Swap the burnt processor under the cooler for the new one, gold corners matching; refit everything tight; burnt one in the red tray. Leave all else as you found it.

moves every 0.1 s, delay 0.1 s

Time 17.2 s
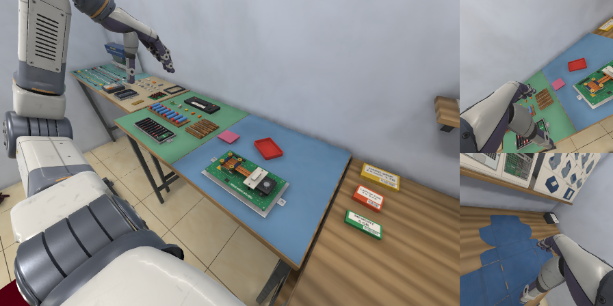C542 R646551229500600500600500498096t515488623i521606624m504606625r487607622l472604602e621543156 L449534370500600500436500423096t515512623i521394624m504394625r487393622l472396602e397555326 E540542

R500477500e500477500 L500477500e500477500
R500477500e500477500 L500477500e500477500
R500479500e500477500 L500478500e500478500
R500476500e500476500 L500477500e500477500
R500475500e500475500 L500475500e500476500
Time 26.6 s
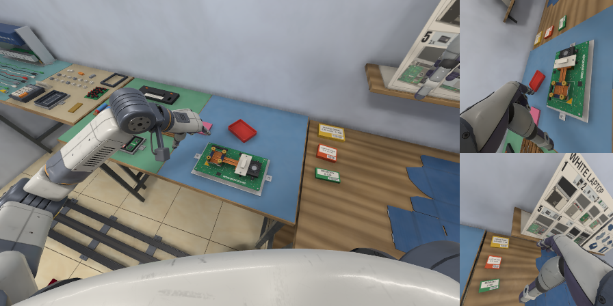C554 R606548333500600500573500569096t515488623i521606624m504606625r487607622l472604602e639538264 L474604340488595529410502457071t515512623i515394624m506457575r490460567l479461560e391592283 E495554

L536504486506514502500e513496515
L528503487505511502500e510496512
L521502489503508501500e508496509
L514502492502506501500e505497506
L508501496
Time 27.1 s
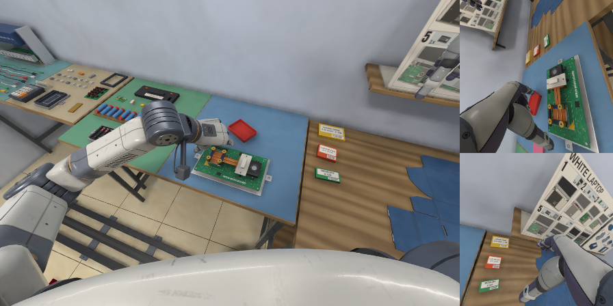C554 R606548333500600500572500569096t515488623i521606624m504606625r487607622l472604602e639538264 L491605334491591540403500477071t515512623i515394624m506457575r490460567l479461560e398590291 E495554

L503501498501502500500
hold
L499500500500500500500
hold
hold
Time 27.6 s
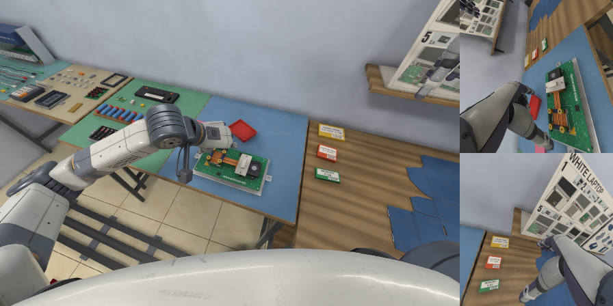C554 R606548333500600500572500569096t515488623i521606624m504606625r487607622l472604602e639538264 L493605333492591542402500481071t515512623i515394624m506457575r490460567l479461560e398590292 E495554

L502502499508500502500
L504504497517500503500
L507507495527500505500
L508508495534500507500
L509510495539500508500
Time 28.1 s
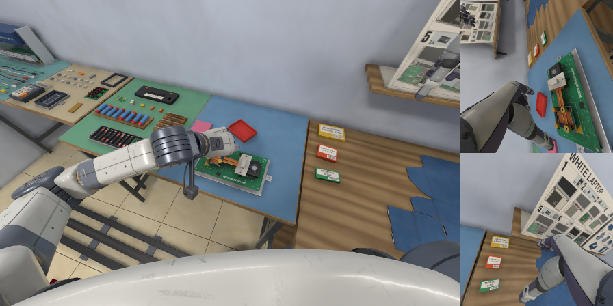C554 R606548333500600500572500569096t515488623i521606624m504606625r487607622l472604602e639538264 L494607333487577563402500480071t515512623i515394624m506457575r490460567l479461560e399593290 E495554

L508510497540500508500
L508511498540500508500
L508513500538500507500
L507517502534500506500e503522475
L505518504526500505500
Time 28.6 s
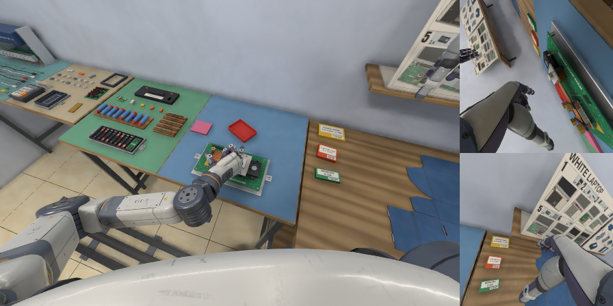C554 R606548333500600500572500569096t515488623i521606624m504606625r487607622l472604602e639538264 L498610333481521596402500480071t515512623i515394624m506457575r490460567l479461560e402608279 E495554

L503515505517501504500
L501509504509501502500
L500504502
hold
hold
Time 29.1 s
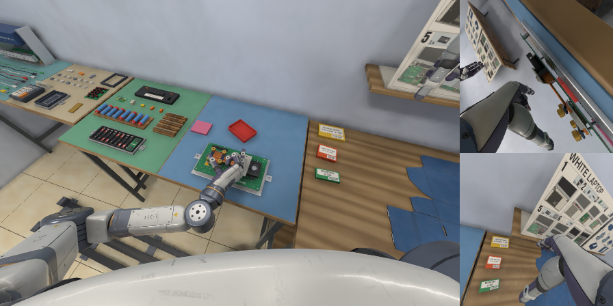C554 R606548333500600500572500569096t515488623i521606624m504606625r487607622l472604602e639539264 L499615335481500598402500481071t515512623i515394624m506457575r490460567l479461560e403612273 E495554

L499500500499500500500t500496501i500504501
Lt500488502i500511502
L498500500497500500500t500488501i500514501
L498500500496501499500t500488500i500513500
L498500500495501499500t500490500i500511500
L498500499495501499500t500489500i500512500
